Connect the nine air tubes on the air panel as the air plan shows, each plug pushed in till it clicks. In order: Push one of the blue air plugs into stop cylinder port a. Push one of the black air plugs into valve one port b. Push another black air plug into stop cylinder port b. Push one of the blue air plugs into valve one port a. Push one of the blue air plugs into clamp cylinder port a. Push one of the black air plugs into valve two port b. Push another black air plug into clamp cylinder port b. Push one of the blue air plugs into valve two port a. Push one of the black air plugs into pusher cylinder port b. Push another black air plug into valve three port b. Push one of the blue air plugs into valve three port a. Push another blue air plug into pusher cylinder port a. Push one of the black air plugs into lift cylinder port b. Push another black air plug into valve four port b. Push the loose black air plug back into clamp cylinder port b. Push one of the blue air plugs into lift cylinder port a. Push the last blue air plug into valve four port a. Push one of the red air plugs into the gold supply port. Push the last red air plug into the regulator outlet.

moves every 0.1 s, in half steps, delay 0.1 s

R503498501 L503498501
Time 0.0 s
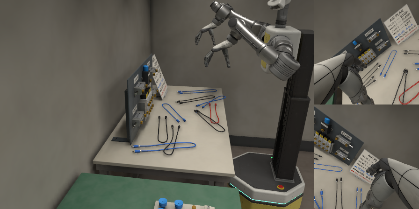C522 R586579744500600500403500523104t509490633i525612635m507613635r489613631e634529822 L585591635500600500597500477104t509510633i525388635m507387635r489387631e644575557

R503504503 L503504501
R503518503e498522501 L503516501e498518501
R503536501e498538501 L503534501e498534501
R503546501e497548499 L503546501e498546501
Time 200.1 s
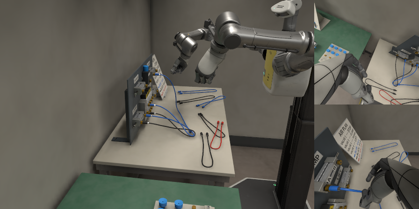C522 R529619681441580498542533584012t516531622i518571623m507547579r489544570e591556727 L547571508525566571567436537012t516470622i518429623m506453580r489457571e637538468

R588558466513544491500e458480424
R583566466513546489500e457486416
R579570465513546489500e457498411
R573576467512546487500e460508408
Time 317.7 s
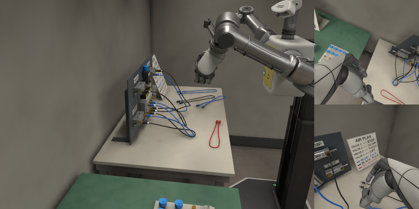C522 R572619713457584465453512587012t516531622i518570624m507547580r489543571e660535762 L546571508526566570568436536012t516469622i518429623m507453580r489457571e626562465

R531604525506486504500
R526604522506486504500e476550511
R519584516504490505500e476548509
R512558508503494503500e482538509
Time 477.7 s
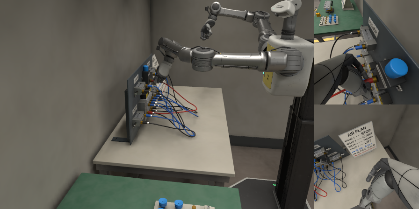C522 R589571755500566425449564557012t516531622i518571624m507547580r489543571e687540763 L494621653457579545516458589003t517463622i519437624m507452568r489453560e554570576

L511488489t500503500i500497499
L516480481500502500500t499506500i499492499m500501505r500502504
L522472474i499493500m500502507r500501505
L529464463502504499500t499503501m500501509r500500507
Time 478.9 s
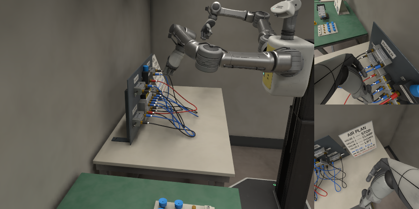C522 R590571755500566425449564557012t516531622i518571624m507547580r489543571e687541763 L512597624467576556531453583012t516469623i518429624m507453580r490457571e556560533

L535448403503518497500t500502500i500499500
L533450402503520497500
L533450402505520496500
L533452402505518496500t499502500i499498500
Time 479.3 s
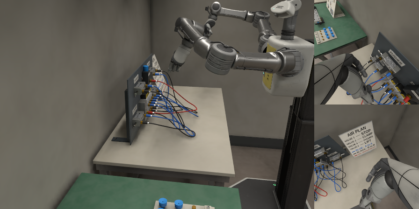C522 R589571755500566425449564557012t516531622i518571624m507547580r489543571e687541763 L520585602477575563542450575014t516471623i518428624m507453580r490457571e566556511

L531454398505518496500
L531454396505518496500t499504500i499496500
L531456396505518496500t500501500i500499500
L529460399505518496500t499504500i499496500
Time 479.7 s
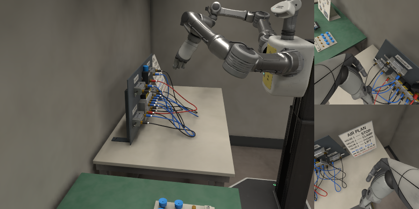C522 R590571754500566425449564557012t516531622i518571624m507547580r489543571e687541763 L526577584486573567549447569018t516473623i517425624m507453580r490457571e581554492

L529462397503520497500t500501500i500499500
L528462395503518497500t499505500i499496500
L528464395504518494500t500501499i500499499
L528468395504518494500t499504499i499496499
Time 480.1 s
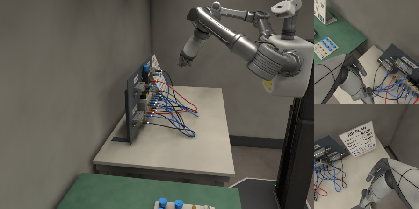C522 R589571754500566425449564557012t516531622i518571624m507547580r489543571e687541763 L532569563496571570556444560022t515476623i517422624m507453580r490457571e600551478

L526472396503518497500t500501500i500499500
L526474396503518497500t499504500i499496500
L527478393502518495500t500502500i500498500
L527484393502518495500t499505502i500495502
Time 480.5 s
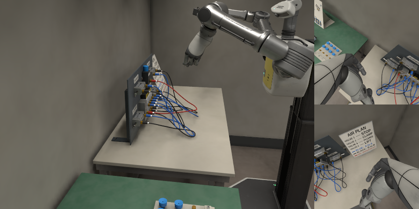C522 R589571754500566425449564557012t516531622i518571624m507547580r489543571e687541763 L539562538509569571563440550028t515480622i516419623m507453580r490457571e618546471

L526494396503518497500t500502500i500499500
L525510398503518497500t499504503i500496503
L524524407502516495500
L520536424500512496500t499505505i500494506
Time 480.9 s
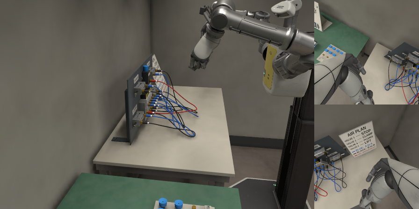C522 R590571754500566425449564557012t516531622i518571624m507547580r489543571e687541763 L544563520519567571566438541033t514483624i516415625m507453580r490457571e633538469

L514540441501510497500t500502501i500499501
L509534462t499504504i500497504
L507524480500504500500t499504503i500497503
L505512492t499503503i500497503
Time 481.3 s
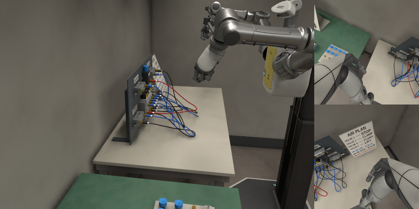C522 R589571754500566425449564557012t516531622i518571624m507547580r489543571e687541763 L546571508525566571568436536040t513488629i516410631m507453580r490457571e637535470

hold
hold
hold
hold
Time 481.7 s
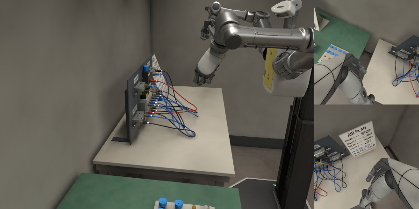C522 R589571754500566425449564557012t516531622i518571624m507547580r489543571e687541763 L546571508525566570568436536042t512489630i516409632m507453580r490457571e637535470

hold
L503498503
hold
hold
hold
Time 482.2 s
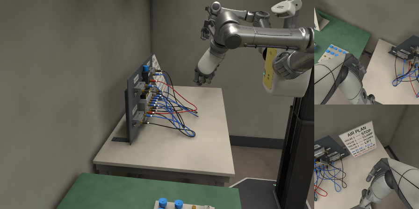C522 R589571754500567425449564557012t516531622i518571624m507547580r489543571e687541763 L546571509525567570568436536042t512489630i516409632m507453580r490457571e637535470

hold
L504500499
hold
hold
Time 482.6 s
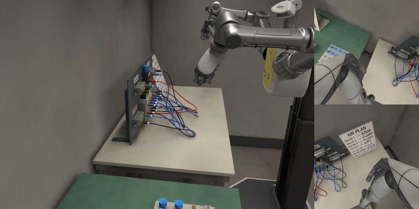C522 R589571754500566425449564557012t516531622i518571624m507547580r489543571e687541763 L546571509525566570568436536042t512489630i516409632m507453580r490457571e637535470

hold
hold
hold
hold
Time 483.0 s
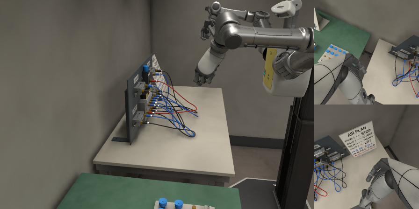C522 R589571754500566425449564557012t516531622i518571624m507547580r489543571e687541763 L547571509525566570568436536042t512489630i516409632m507453580r490457571e637535470

done
